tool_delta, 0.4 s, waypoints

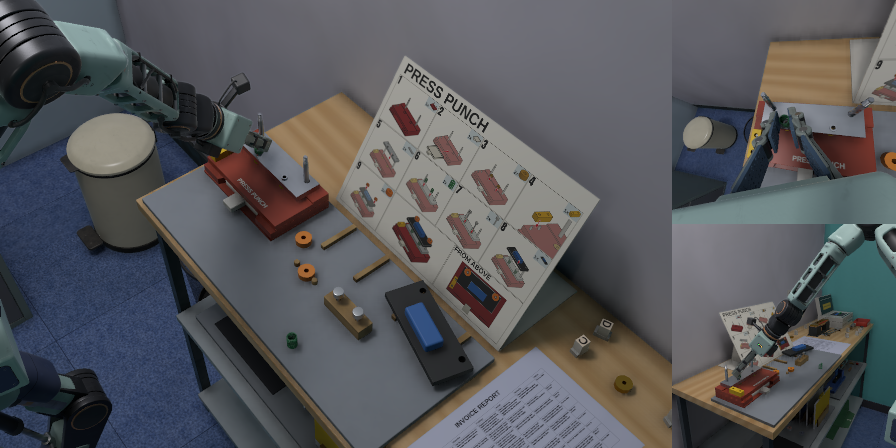R -148 1016 1056, 34 76 55, 85 0 -53, 17. Base. Camera 1117, 0 76 64, 100 0 0

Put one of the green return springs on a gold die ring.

R501500497500500500498 B500500500
